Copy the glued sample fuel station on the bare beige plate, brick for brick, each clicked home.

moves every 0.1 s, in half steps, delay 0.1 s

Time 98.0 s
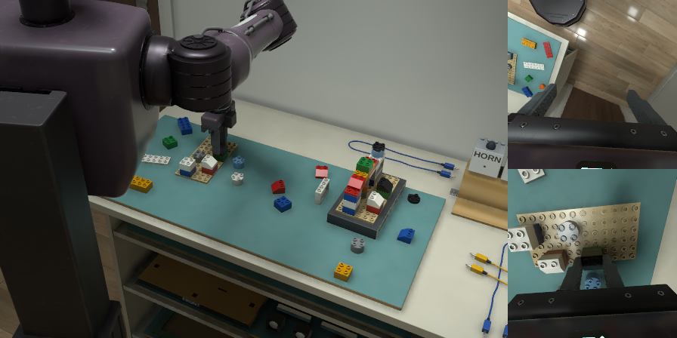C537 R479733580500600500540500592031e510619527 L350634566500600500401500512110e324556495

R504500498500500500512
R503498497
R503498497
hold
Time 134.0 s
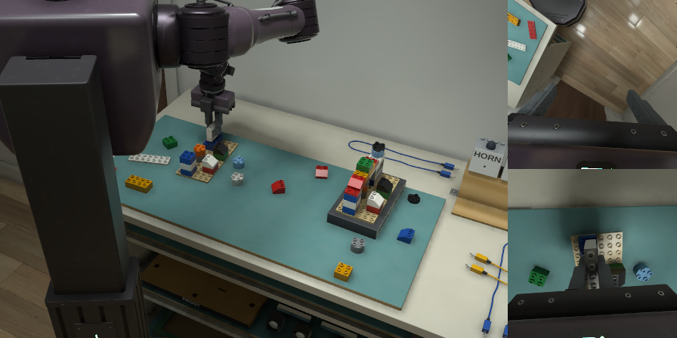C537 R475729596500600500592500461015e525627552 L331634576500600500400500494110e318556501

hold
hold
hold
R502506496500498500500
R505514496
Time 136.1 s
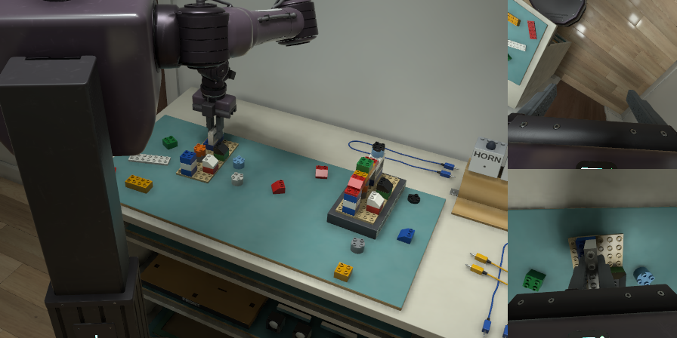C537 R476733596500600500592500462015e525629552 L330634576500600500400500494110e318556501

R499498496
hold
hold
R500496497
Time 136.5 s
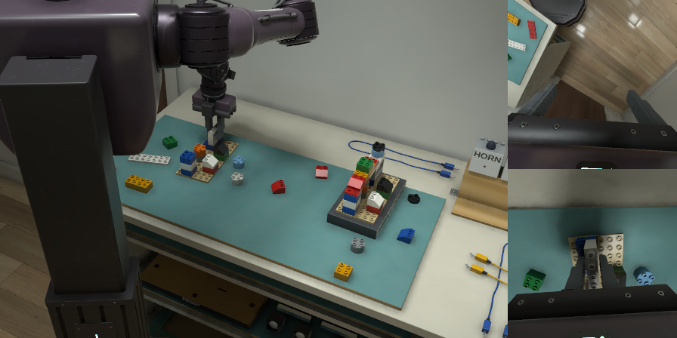C537 R476733595500600500592500462027e525629552 L331634576500600500400500494110e318556501

R500482500
R500464500
R502452499
R503448495500500500517
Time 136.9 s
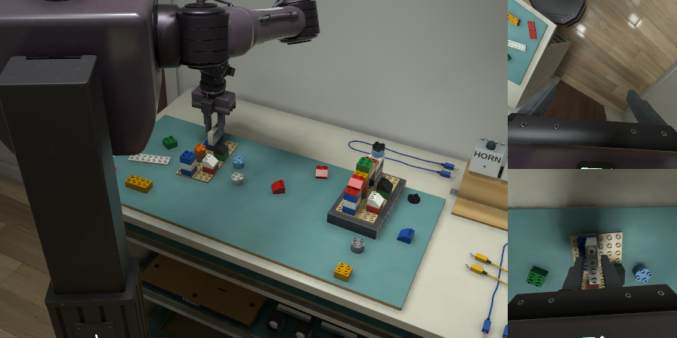C537 R476727596500600500592500462027e527626551 L331634576500600500400500494110e318556501

R512452483
R527460467e532476476
R547474446e547478459
R561488429
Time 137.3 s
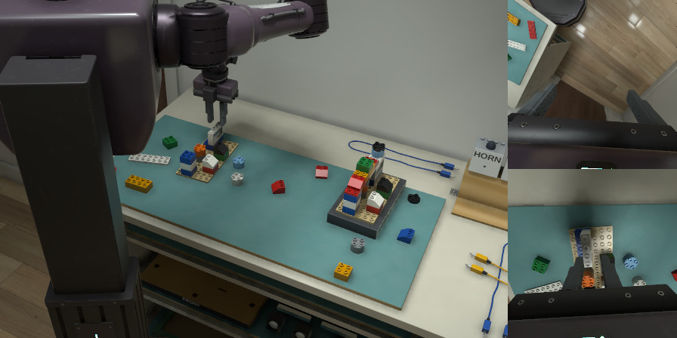C537 R478719592500600500592500462027e531622548 L330634576500600500400500494110e318556501

R573498415500502500500
R581502406498504501500
R582502405
R582502405500502500500
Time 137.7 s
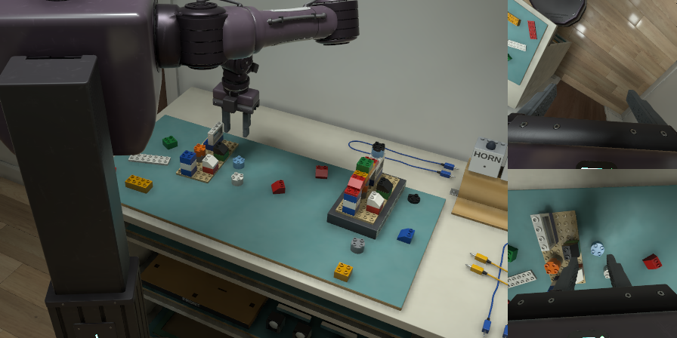C537 R496717572500600500592500460044e549618524 L331634576500600500400500494110e318556501

R582502405500504500500
R581502403
R581502403500502500500
R581502403499502498500
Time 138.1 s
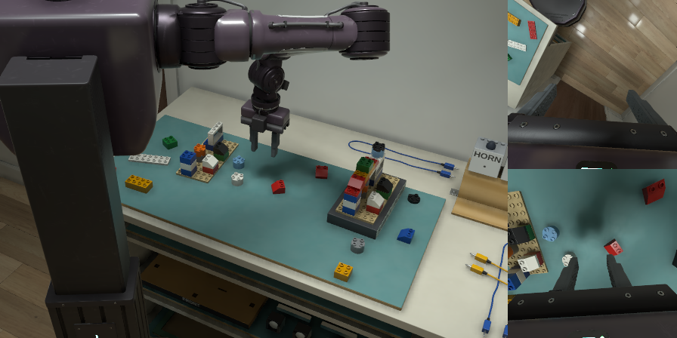C537 R514718551500600500591501458044e555612496 L331634576500600500400500494110e318556501

R581500406499504498500e493466384
R581502406500504500500e482466386
R581502406e472464393
R581504403500502500500e467464408
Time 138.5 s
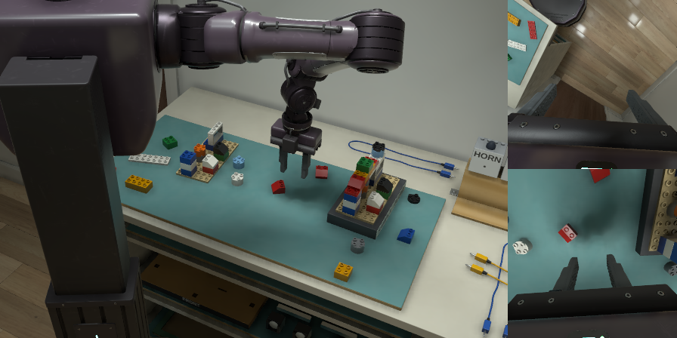C537 R532719530500600500590500456044e551604471 L331634576500600500400500494110e318556501

R581510406500504500500e467464428
R581516406e470470444
R578524408500502500500e477478462
R573530415e484488474
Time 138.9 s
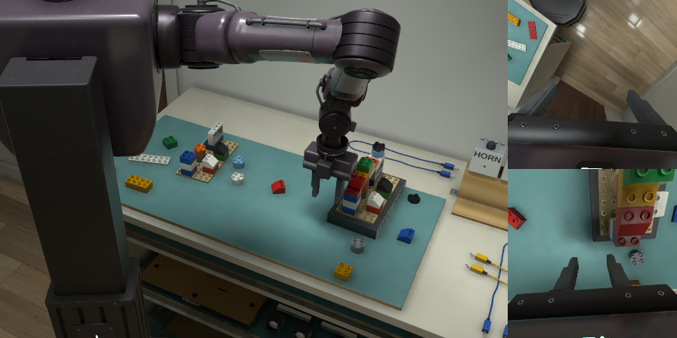C537 R550722510500600500589500454044e545597458 L331634576500600500400500494110e318556502

R560532428500502497500
R544534446
R528536464
R516534482500500500500
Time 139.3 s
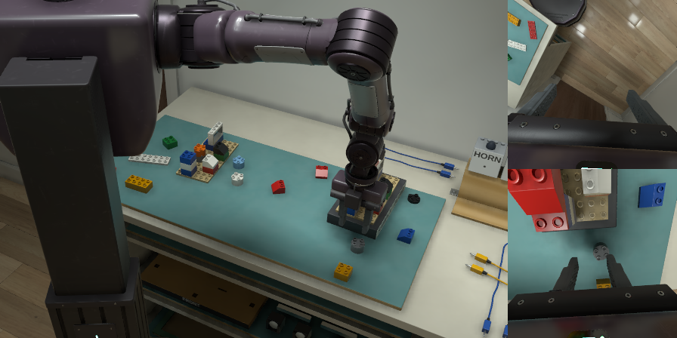C537 R562730496500600500589500453044e544598458 L331634576500600500400500494110e318556502

R505522493
hold
hold
hold
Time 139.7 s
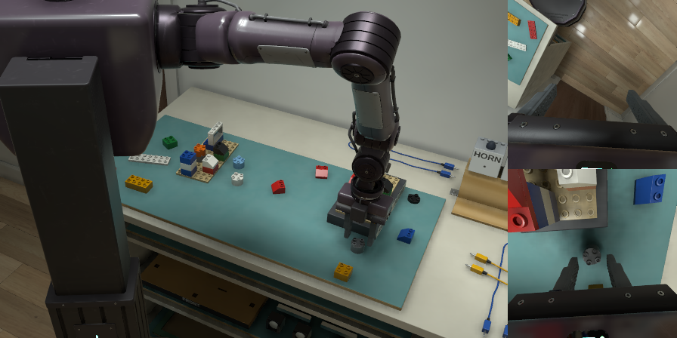C537 R563734495500600500589500454044e546600459 L331634576500600500400500494110e318556502

hold
hold
hold
R496498498
hold
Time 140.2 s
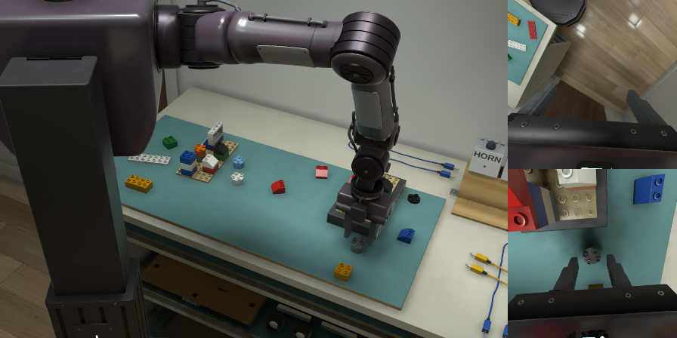C537 R563734495500600500589500454044e546599459 L331634576500600500400500494110e318556502

hold
R499500498
hold
R500508500
R501516502
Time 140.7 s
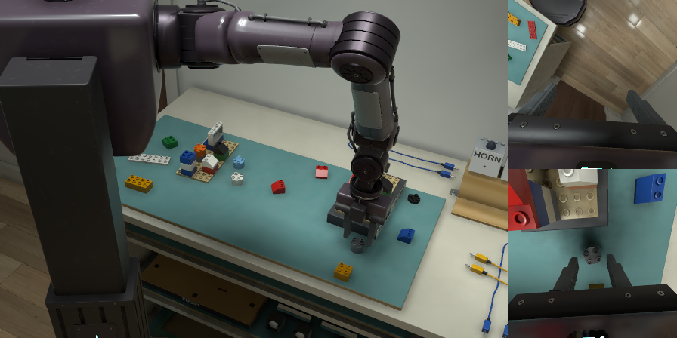C537 R563734495500600500589500454044e546600460 L331634576500600500400500494110e318556502

R501520502
R498520501e506516508
R499516498
R497510497500500500460
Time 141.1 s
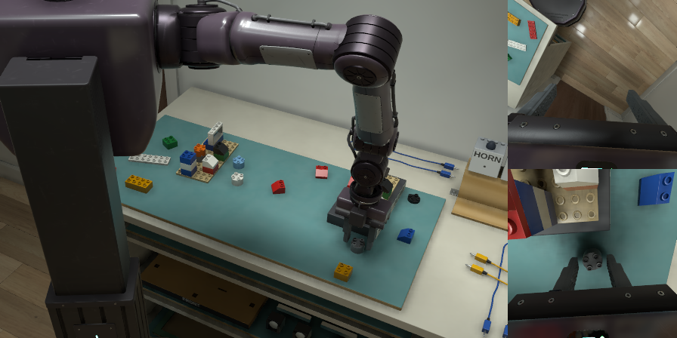C537 R563739495500600500589500453044e547603462 L331634576500600500400500494110e318556502

R497504497500500500460
R499500498500500500460
R499498498500500500462
hold
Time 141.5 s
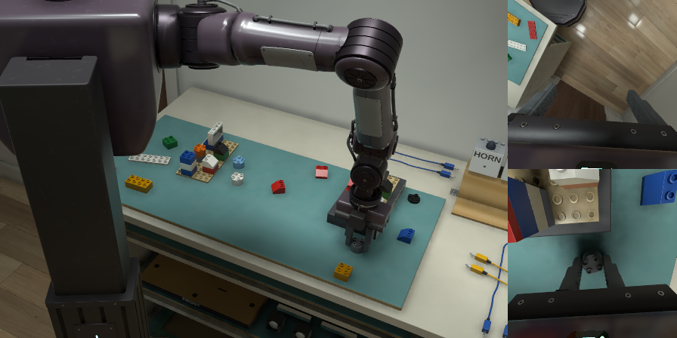C537 R563740495500600500589500454031e548604462 L331634576500600500400500494110e318556502

hold
R497496497
R497480500
R492462506
R476456522
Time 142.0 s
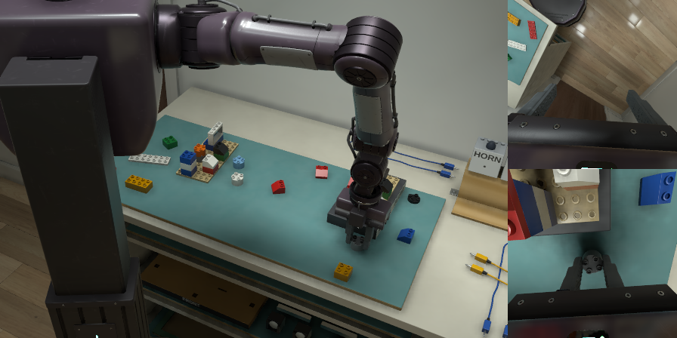C537 R563736496500600500589500453030e547601461 L331634576500600500400500494110e318556502

R462460539e491488486
R446464560500502500500
R431470574500504500500
R421476583500506500500
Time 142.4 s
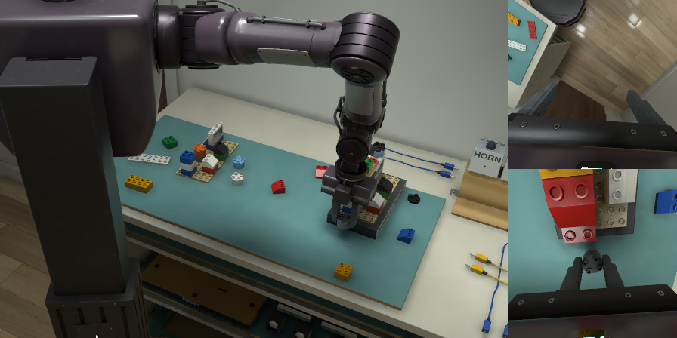C537 R551728508500600500588500452030e546600461 L331634576500600500400500494110e318556502

R419480587500506500500e524528545
R416484587500504500500e527536558
R415486585500504500500e528534575
R411488581500506500500e526534592
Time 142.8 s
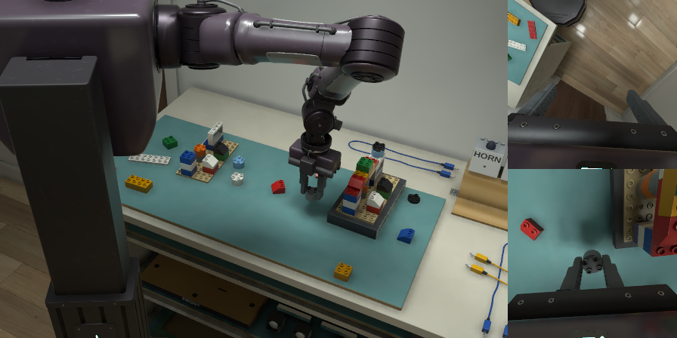C537 R533724528500600500586500449030e552606473 L331634576500600500400500494110e318556502

R409488582501506502500e522532603
R407488579501506502500e511530615
R405488577500506500500
R405488573500506500500
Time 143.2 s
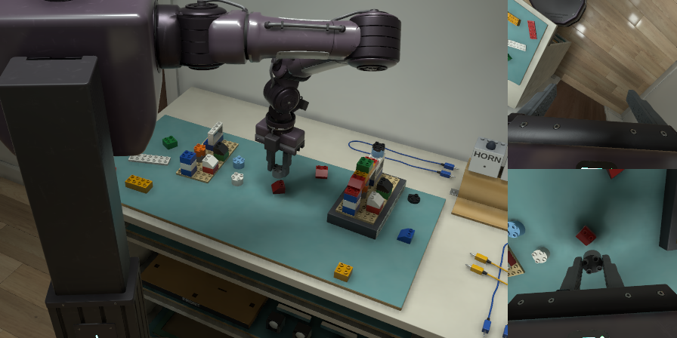C537 R513722546500600500584500445030e555613498 L331634576500600500400500494110e318556501

R403486571500506500500
R400486571500506500500e464518633
R398488568500506500500e448512633
R398488568500506500500e438512623
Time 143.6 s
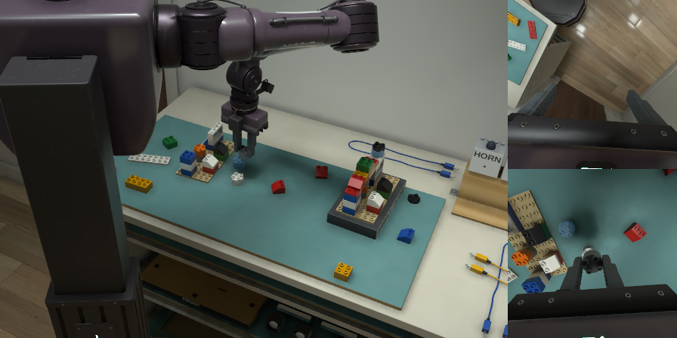C537 R491719562500600500581500441030e548617526 L331634576500600500400500494110e318556501

R400488564500504500500e428514611
R408492555500504500500e431508593
R421498546501504502500
R441512535
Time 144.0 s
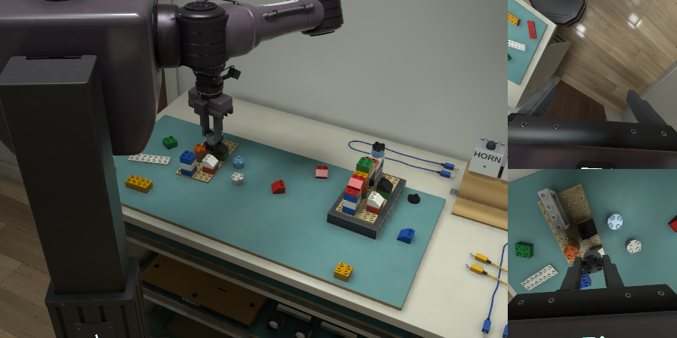C537 R471718575500600500579500439030e533619546 L330634576500600500400500494110e318556501

R459524523
R480532511
R496532501
R503518497
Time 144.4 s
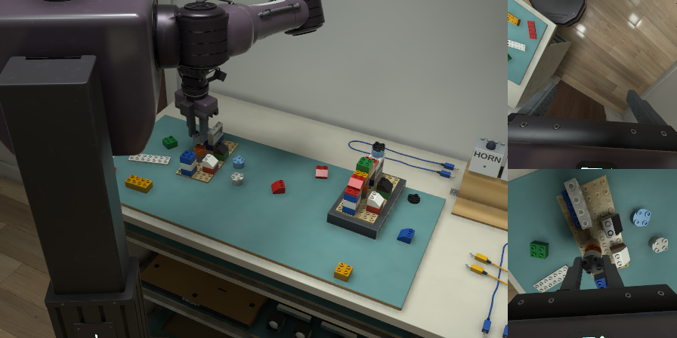C537 R465724578500600500579500439030e527623551 L330634576500600500400500494110e318556501

R503504497
hold
hold
R500508500
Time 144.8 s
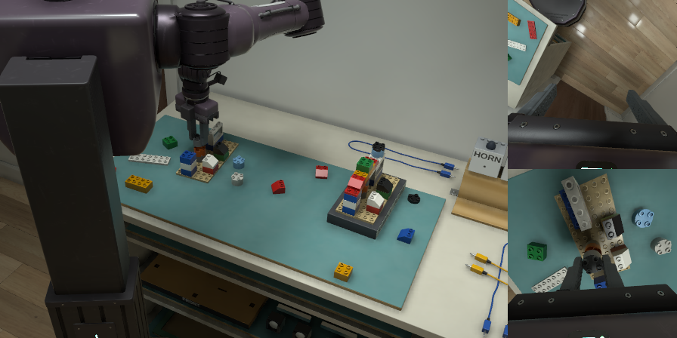C537 R466725578500600500579500439030e527624551 L331634576500600500400500494110e318556501

R503516500
R503512497
R502504493
R503500495
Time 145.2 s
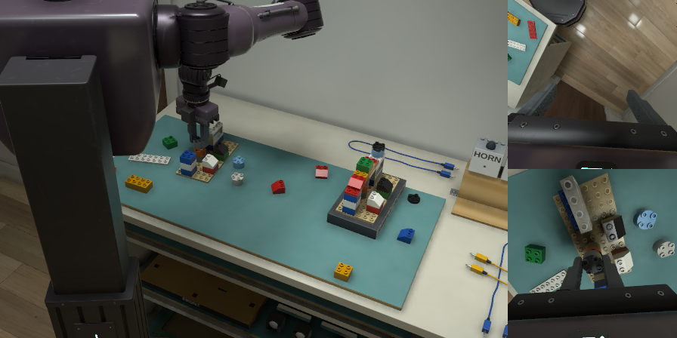C537 R466727578500600500579501439030e527625551 L331634576500600500400500494110e318556501

R504500499
R501498502
R497498500
R497500497
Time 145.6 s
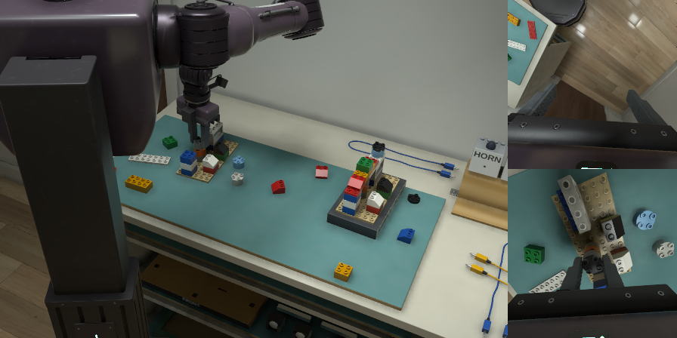C537 R466727578500600500579500439030e527625551 L331634576500600500400500494110e318556501

R502504496
R505510496
R505516496
R505516496
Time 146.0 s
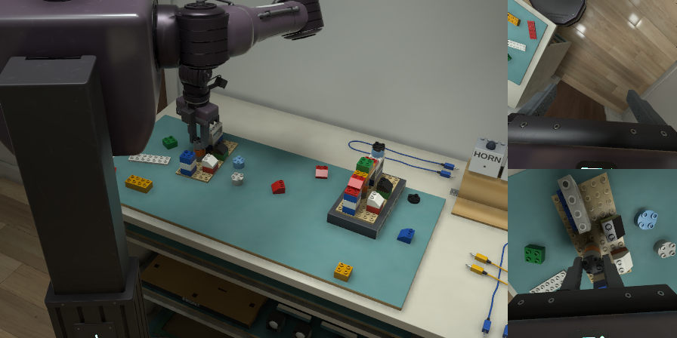C537 R466728578499600501579501439030e527625551 L330634576500600500400500494110e318556501

R505512496499500498500
hold
hold
R503506497500500500510
R503500497500500500512
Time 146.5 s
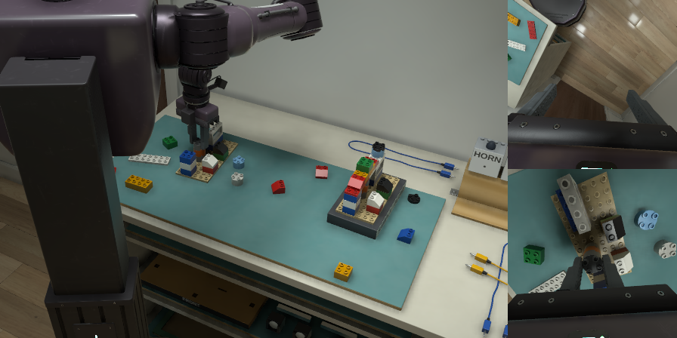C537 R466728578500600500579500439030e527625551 L330634576500600500400500494110e318556501

hold
hold
R500498497
R500494497
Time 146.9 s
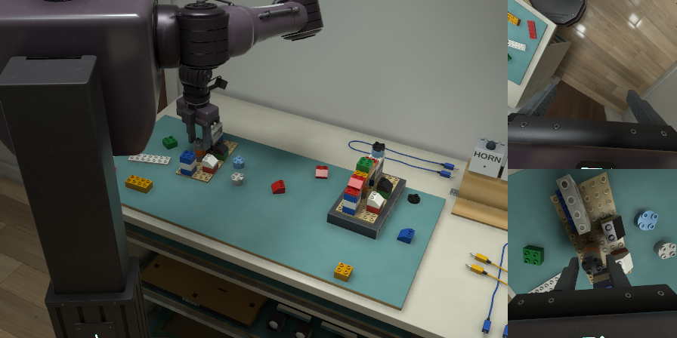C537 R466728578500600500579500439042e527625551 L331634576500600500400500494110e318556501

R500480497
R497464497
R485458494
R470462488500496500500
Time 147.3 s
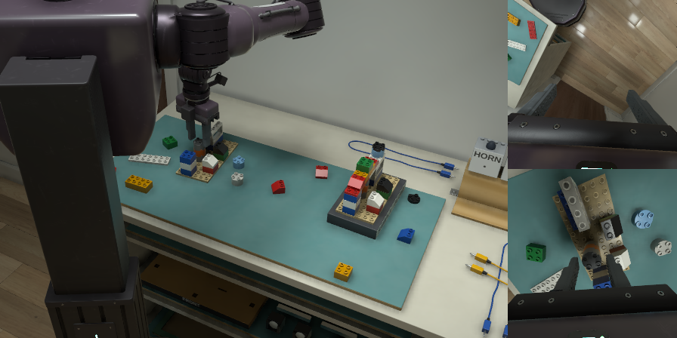C537 R466723578500600500579500438042e527623551 L331634576500600500400500494110e318556501

R447478479500484500500
R423496472500472500500e440500541
R404510465499462498500
R392516462500456500500
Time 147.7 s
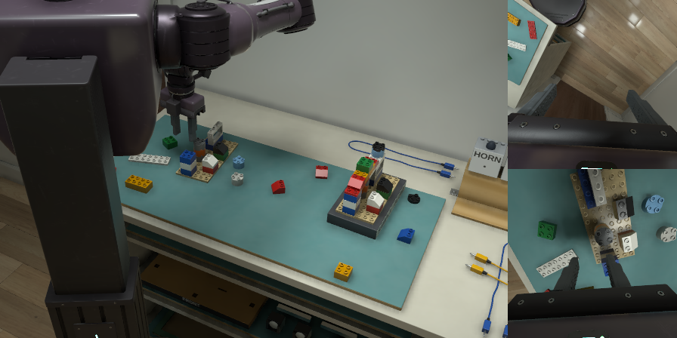C537 R452720573500600500587500451042e516623559 L331634576500600500400500494110e318556501

R386520459500454500500
R388520457500454500500
R391520458500454500500
R396520461501458502500
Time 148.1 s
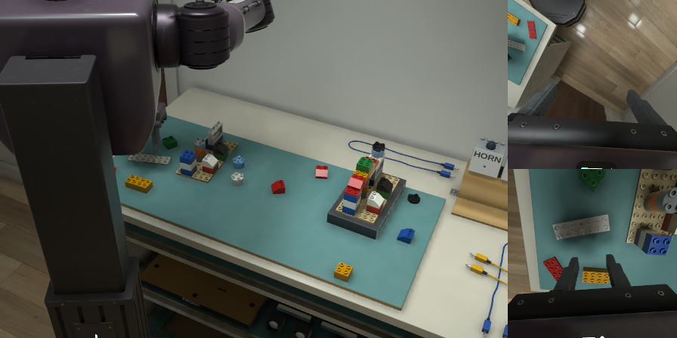C537 R427724565501600500599499484042e492629566 L330634576500600500400500494110e318556501

R411522467501466502500
R433526475501476502500
R460532483501488502500
R480534491
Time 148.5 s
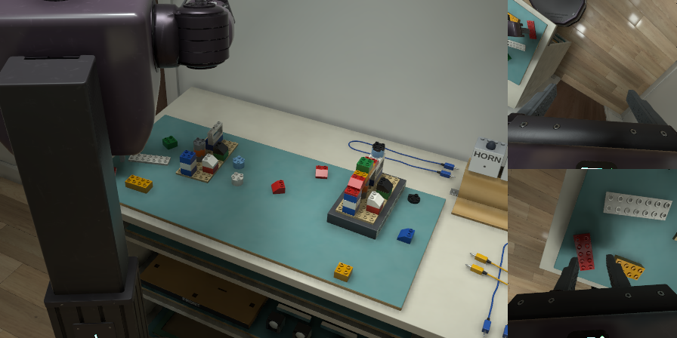C537 R409730559501600500600499507042e476633566 L330634576500600500400500494110e318556501

R493520495
hold
R502498499500500500500
hold
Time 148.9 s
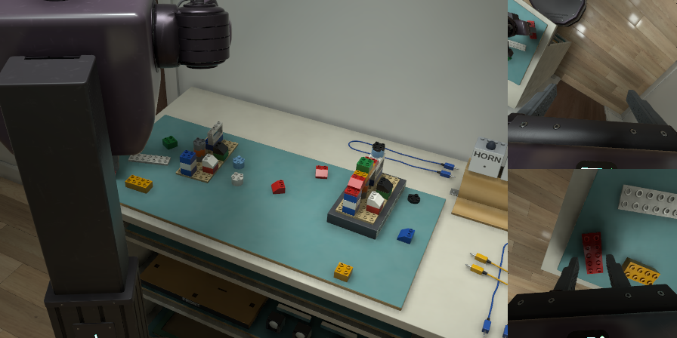C537 R407734558500600500600500508042e474635565 L331634576500600500400500494110e318556501

R502500499
hold
R503510497
R502520496
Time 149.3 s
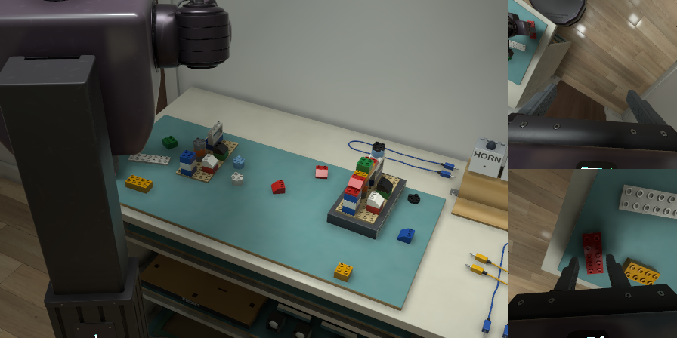C537 R407734558500600500600500508042e474635565 L330634576500600500400500494110e318556501

R502526496
R502526499
R502520499e493504498
R502512499500498500460
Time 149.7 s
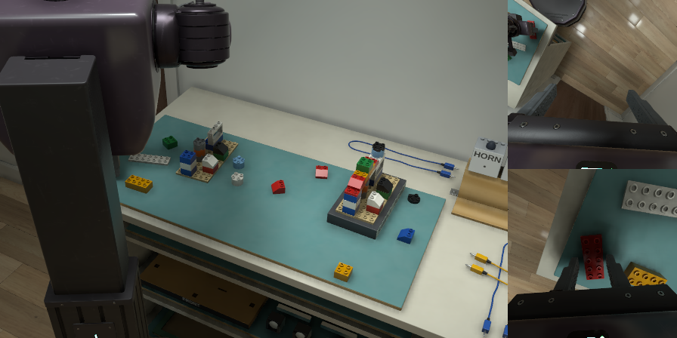C537 R407740558501600500600499508042e472638564 L330634576500600500400500494110e318556501

R502504499500498500460
R503502497501500502460
R503500497501500502463
R503500497500500500500
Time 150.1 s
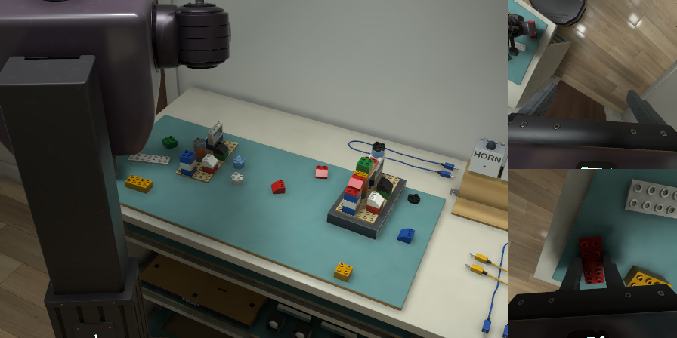C537 R407741558500600500600500508031e472638564 L330634576500600500400500494110e318556501

hold
R502496499
R504482499
R511464501
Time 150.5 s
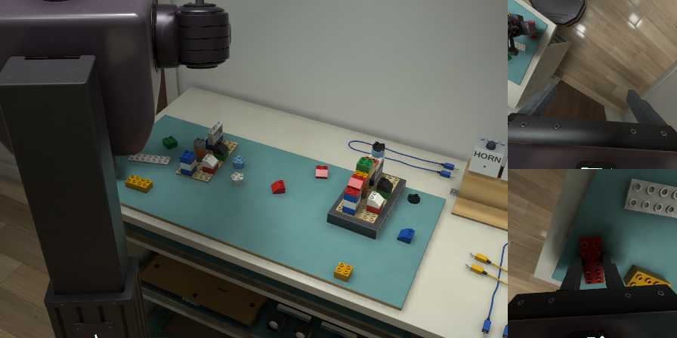C537 R407740558500600500600500509031e473637564 L330634576500600500400500494110e318556501

R529456504500506500500
R550456508500510500500
R575458513500518500500
R592458518498524501500
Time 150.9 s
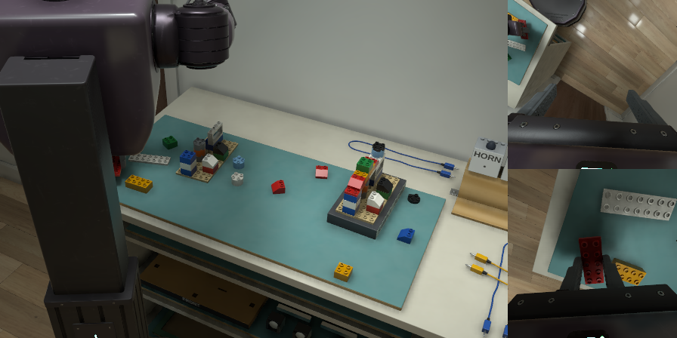C537 R417730560500600501600500501031e485632566 L330634576500600500400500494110e318556501

R605460521500528500500
R609460520500530500500
R607460521500530500500e605462474
R606460519499530498500
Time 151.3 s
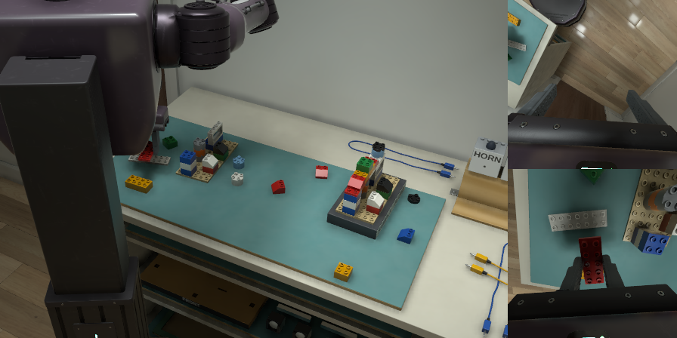C537 R440722565499600501598501478031e509625562 L331634576500600500400500494110e318556501

R596466517499526498500
R582478515500522500500
R564496512500514500500
R546514509499508498500
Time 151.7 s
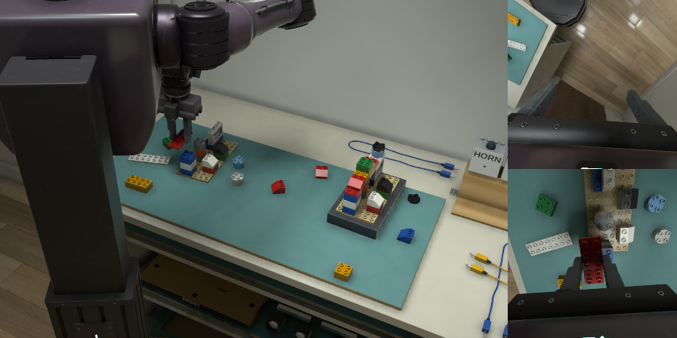C537 R459717569500600500593501463031e526620553 L331634576500600500400500494110e318556501

R525526503
R507528499
R502518499
hold
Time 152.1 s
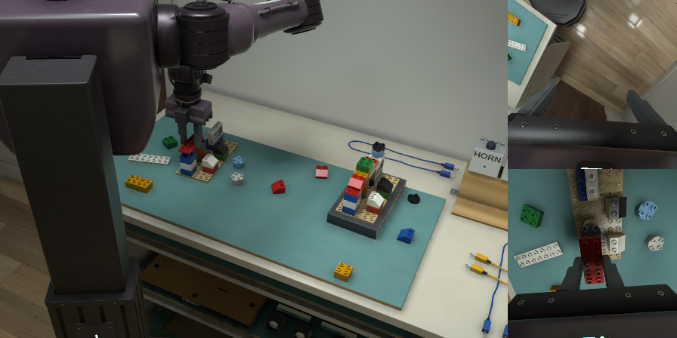C537 R462722569500600500592499461031e527622552 L331634576500600500400500494110e318556501

hold
R500498497
hold
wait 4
R504508499
